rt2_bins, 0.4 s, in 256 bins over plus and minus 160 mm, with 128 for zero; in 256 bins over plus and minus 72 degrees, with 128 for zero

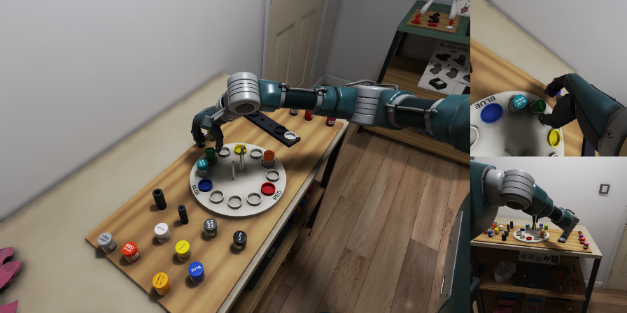R 629 -134 88, 1 0 -100, 100 -4 1, 46, tips 15 16 125, 24 77 126, 6 77 126, -10 41 61, -21 40 55. Base. Camera 233 289 609, 42 -57 -71, -82 -58 -1

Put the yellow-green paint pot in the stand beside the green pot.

0 161 83 132 128 128 123 126 128 128 128 128 128 128 128 128 128 128 128 129 129 127 130 128 128 128
